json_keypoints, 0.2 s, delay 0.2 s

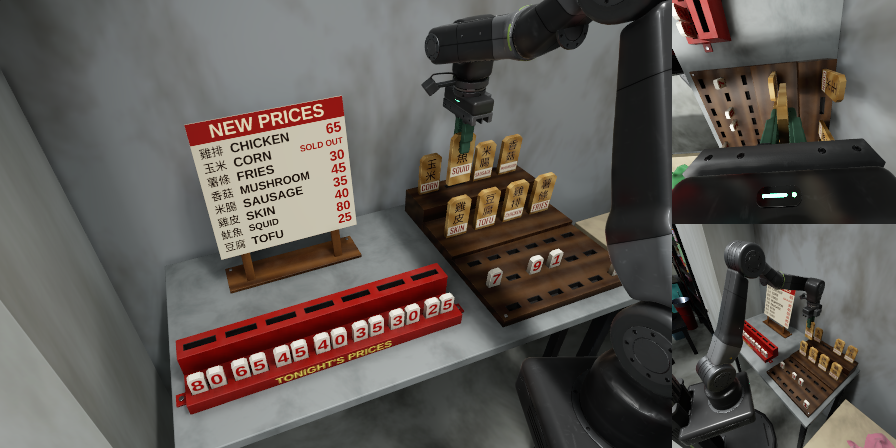R 574 172 225, 0 0 -100, 93 36 0, 11. Base. Camera -294 399 685, 79 5 -61, 3 -100 -5
{"arm": {"points": [573.5, 172.5, 344.7, 559.1, 166.5, 224.7, 588.2, 177.7, 224.7]}, "base": [0.0, 0.0, 0.000]}

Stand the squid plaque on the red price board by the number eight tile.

{"arm": {"points": [491.3, 233.9, 341.8, 481.4, 230.1, 221.9, 500.2, 237.3, 221.8]}, "base": [-0.2, 0.0, 0.000]}
